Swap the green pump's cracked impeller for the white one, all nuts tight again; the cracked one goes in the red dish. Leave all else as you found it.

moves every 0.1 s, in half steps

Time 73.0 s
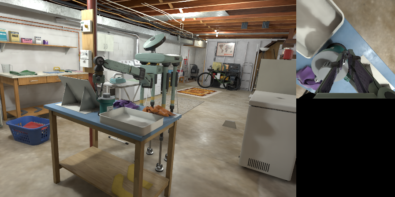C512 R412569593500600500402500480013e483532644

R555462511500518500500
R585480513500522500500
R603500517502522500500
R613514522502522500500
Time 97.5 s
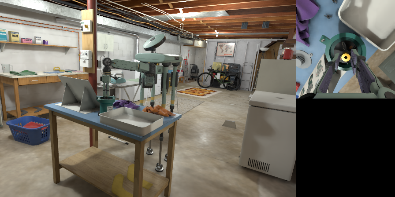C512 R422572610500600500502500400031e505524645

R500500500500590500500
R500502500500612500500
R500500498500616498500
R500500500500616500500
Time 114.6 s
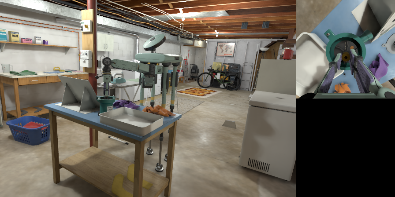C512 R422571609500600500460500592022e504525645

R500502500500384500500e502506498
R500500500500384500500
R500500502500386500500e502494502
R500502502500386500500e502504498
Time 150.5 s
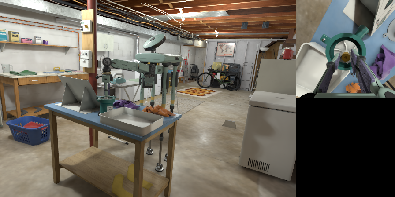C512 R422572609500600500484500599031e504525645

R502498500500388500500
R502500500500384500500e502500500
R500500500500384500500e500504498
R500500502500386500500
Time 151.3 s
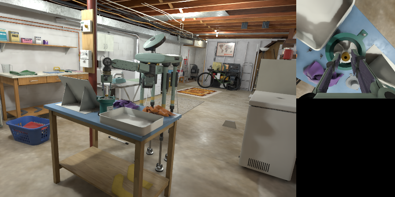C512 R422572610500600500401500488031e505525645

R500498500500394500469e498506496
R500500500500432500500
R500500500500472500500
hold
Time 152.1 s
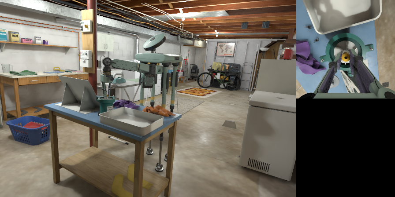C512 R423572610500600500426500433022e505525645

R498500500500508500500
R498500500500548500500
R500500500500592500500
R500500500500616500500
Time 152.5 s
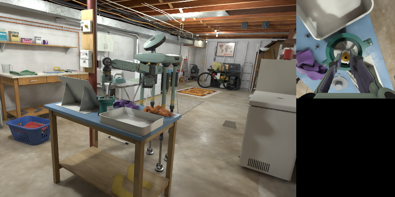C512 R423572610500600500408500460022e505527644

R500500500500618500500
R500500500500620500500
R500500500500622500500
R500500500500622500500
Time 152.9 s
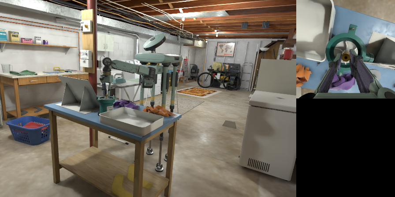C512 R423572610500600500405500532022e504531642

R500500500500620500500
R500500500500622500500
R500500500500622500500
R500500500500618500500e500502500
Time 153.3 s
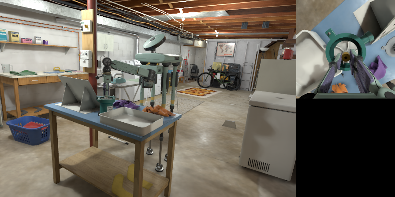C512 R422572609500600500474500596022e504535641

R500500500500618500500
R500500500500620500500
R500500500500620500500
R500500500498620500500e502492502
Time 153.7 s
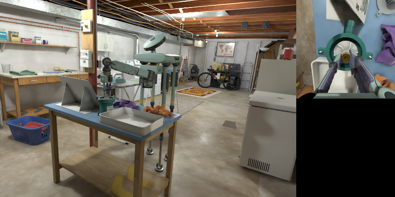C512 R422572610500600500555500584022e503537640

R500500500498622500500e504486504
R500500500500620500500
R500500500500620500500
R500500500500622500500e502496502
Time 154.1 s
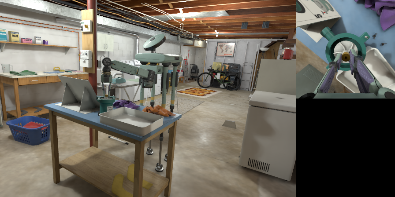C512 R422572610500600500599500513022e503536640

R500500500500620500500
R500500500500618500500e500500500
R500500500500614500500
R500500500500594500500
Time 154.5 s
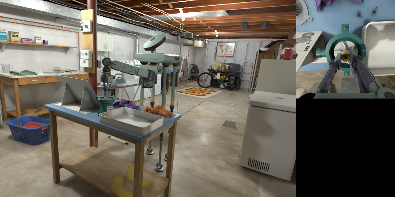C512 R422572610500600500575500434022e503536640

R500500500500564500510
R500500500500534500509
R500500500500514500500
R500500500500504500500
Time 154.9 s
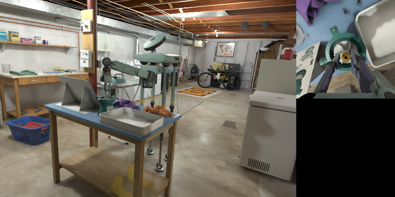C512 R422572610500600500552500415031e503537640

hold
hold
hold
hold
R500500500500450500500
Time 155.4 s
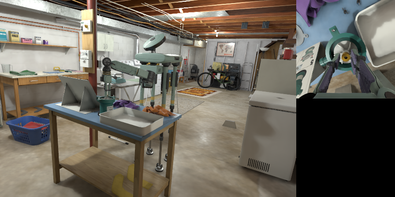C512 R422572610500600500554500416031e503537640

R498500498500400500500
R500500498500378500500
R500500500500376500500
R500500500500374500500
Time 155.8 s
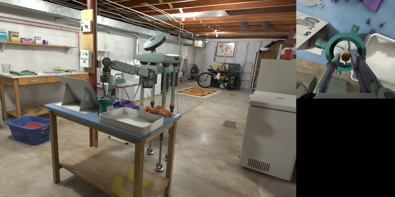C512 R422572610500600500599500486031e503534641

R500498500500378500500
R500500498500376500500
R500500498500376500500
R500500500500376500500
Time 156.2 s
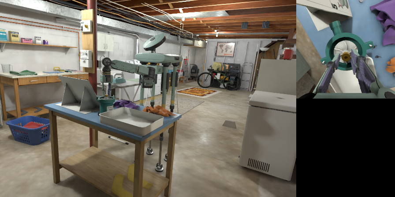C512 R422572609500600500581500559031e504531642

R500500500498372500500
R502500500498374500500
R500500500500376502500
R502498500500374500500e502492504
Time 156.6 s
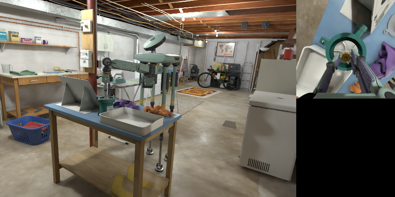C512 R422572610500600500492500600031e504526644

R500498500500378500500
R500500500500376500500e500502500
R500500500500374500500e502502500
R500500500500374500500
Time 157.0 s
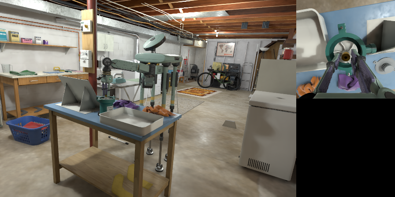C512 R422572610500600500419500558031e504526645

R500500500500376500500e502500500
R500500502500374500500
R500502502500374500500e502506498
R500500500500374500500e500504498
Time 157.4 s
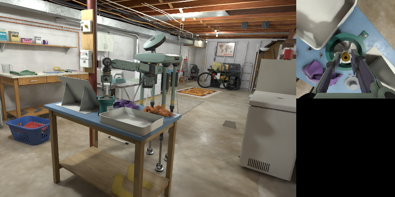C512 R422572610500600500404500472031e504525645

R500500502500374500500e504502500
R500500500500376500500e500502498
R500500500500382500469
R500500500500422500500
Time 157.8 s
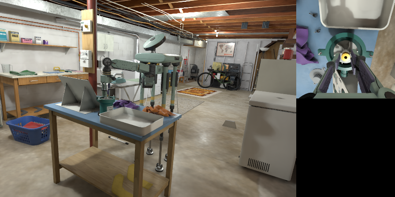C512 R422572610500600500456500410028e505525645

R500500500500470500500
hold
hold
hold
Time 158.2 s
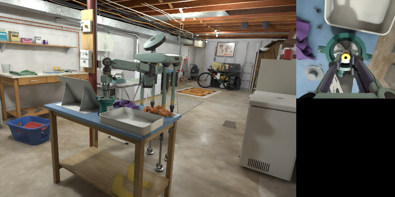C512 R423572610500600500461500408022e505524645

hold
hold
R500500500500508500500
R500500500500548500500
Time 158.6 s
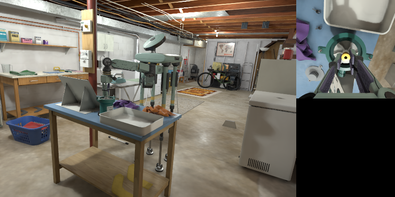C512 R423572610500600500456500410022e505524645

R500500500500590500500
R500500500500616500500
R500500500500620500500
R500500500500622500500
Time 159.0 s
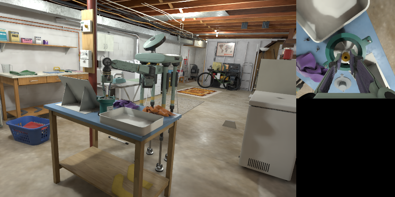C512 R423572610500600500405500468022e505528643

R500500500500620500500
R500500500500622500500e497528490
R500500500500620500500
R500500500500622500500
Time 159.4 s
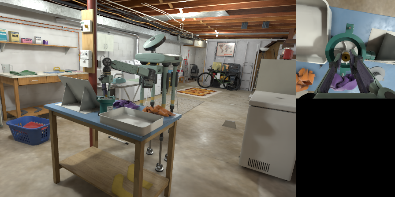C512 R422572610500600500409500542022e504534641

R500500500500620500500
R500500500500620500500
R500500500500620500500e500496502
R500500500500622500500
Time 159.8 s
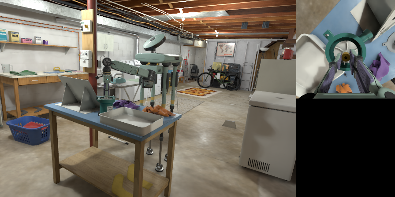C512 R422572610500600500482500598022e504536641

R500500500500620500500
R500500500500622500500
R500500500500620500500e502490502
R500500500500620500500
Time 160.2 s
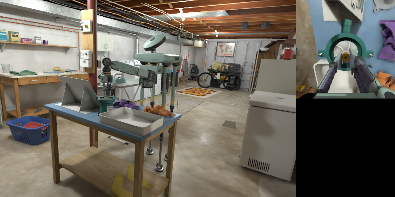C512 R422572610500600500563500578022e503536641

R500500500500624500500
R500500500500622500500e498508498
R500500500500620500500e502490504
R500500500500620500500
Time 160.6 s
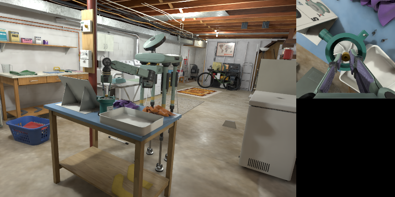C512 R422572610500600500599500514022e503536641

R500500500500622500500
R500500500500622500500
R500500500500614500500
R500500500500592500500
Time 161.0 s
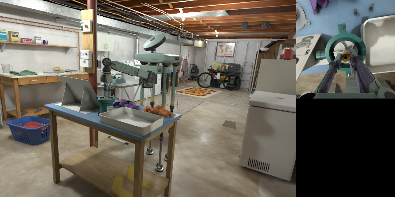C512 R422572610500600500570500428022e503538640

R500500500500564500510
R500500500500536500509
R500500500500514500500
R500500500500504500500
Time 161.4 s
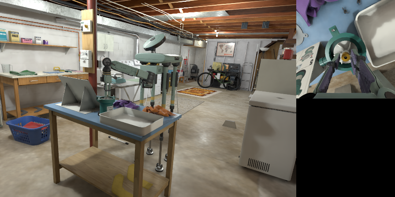C512 R422572610500600500552500414031e503539640

hold
hold
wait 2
R498500500500450500500
R498500500500400500500
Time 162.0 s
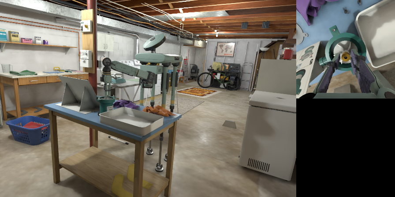C512 R422572610500600500561500420031e503539640

R500500500500376500500
R500500498500376500500
R500500498500376500500
R500498500500374500500
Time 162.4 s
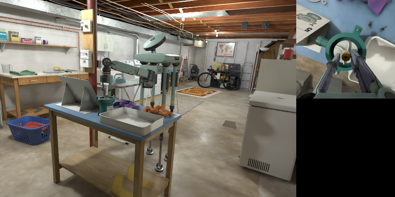C512 R422572610500600500600500496031e503535641

R502500500500374500500
R500498500500374500500
R500500498500376500500
R500500500500374500500e505472510
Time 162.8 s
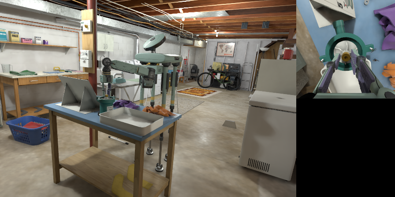C512 R422572610500600500566500575031e504531642

R502500500500374500500
R502498500498374500500
R500500500500374500500
R500500500500374500500e502494504
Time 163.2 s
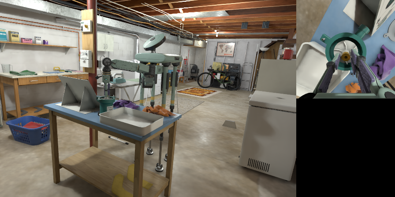C512 R422572610500600500482500598031e504526644

R500500500500376502500
R500500500500376500500e502498502
R500500500500374500500e500504498
R500500502500374500500
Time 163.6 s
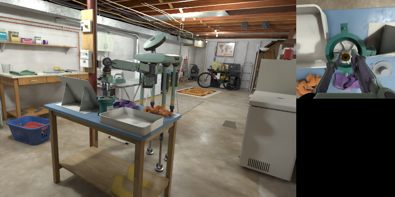C512 R422572610500600500419500558031e505526645

R500500500500374500500e502502498
R500498500500374500500e500502498
R500502500500372500500
R500502500500374500500e500502500
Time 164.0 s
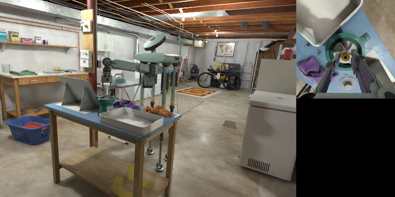C512 R422572610500600500408500462031e505525645

R500498502500376500500
R500500500502386500469
R500500500500426500500
R500500500500470500500
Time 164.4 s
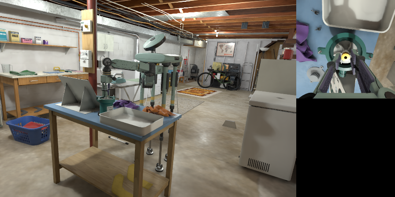C512 R422572610500600500459500409026e505523646

R500500500
hold
hold
hold
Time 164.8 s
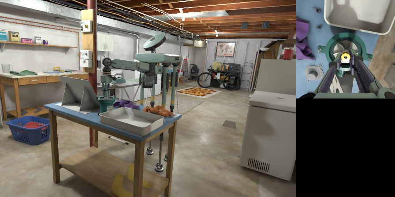C512 R422572610500600500461500408022e504523646

hold
R500500500500508500500
R500500500500548500500
R502500500500590500500
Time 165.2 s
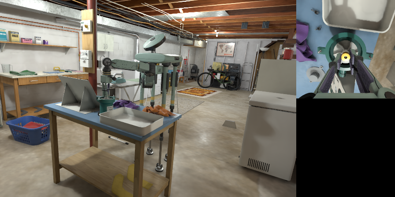C512 R422572610500600500449500414022e505524645

R502500500500614500500
R500500498500620500500
R500500498500622500500
R500500498500620500500
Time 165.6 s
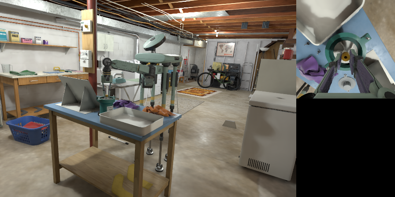C512 R422572610500600500402500480022e505529643

R500500498500618500500
R500500498500620500500
R500500498500622500500
R500500498500620500500
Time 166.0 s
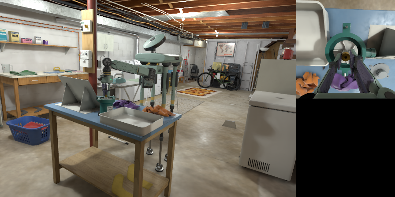C512 R423572610500600500421500561022e504533642

R498500498500618500500
R498500498500622500500
R498500498500622500500e498502500
R498500498500622500500
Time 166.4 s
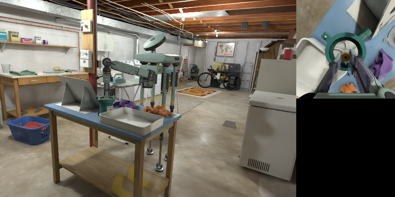C512 R423572610500600500483500598022e504535641

R498500500500622500500
R498500500500622500500
R498500500500620500500e500492502
R498500500500620500500
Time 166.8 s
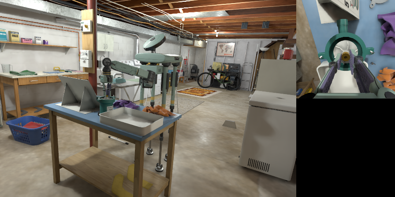C512 R422572610500600500572500569022e503536641

R498500500500618500500
R498500500500622500500e498508498
R498500502500622500500e502488504
R500500502500620500500
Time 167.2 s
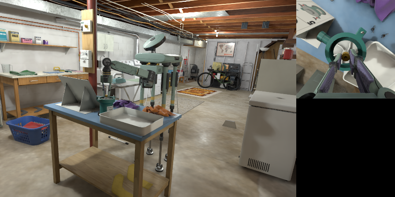C512 R422572610500600500600500502022e504536641

R500500502500618500500
R500500502500616500500
R500500502500592500500
R500500502500562500510
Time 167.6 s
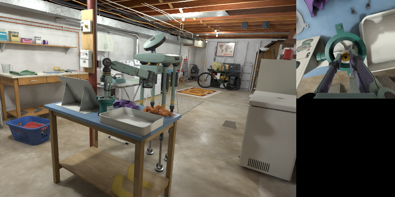C512 R422572610500600500565500424022e503538640

R500500500500534500509
R500500500500516500500
hold
hold
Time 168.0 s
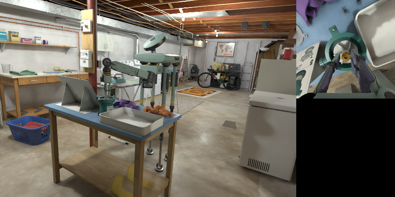C512 R422572610500600500551500414031e503538640

hold
hold
R500500500500450500500
R500500500500400500500
R500500500500376500500
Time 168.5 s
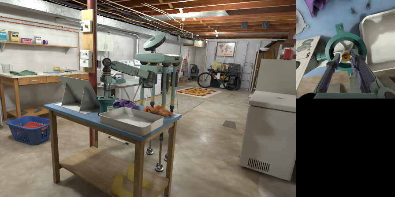C512 R422572610500600500577500436031e503537640

R500500498500376500500
R500498498500374500500e503474508
R500500498500376500500
R500498500500374502500
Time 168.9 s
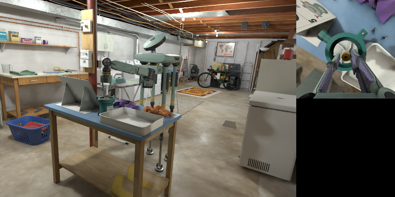C512 R422572610500600500600500508031e504533642

R502500500500374502500
R502500500500376500500
R500500500502374500500
R498500500500374500500
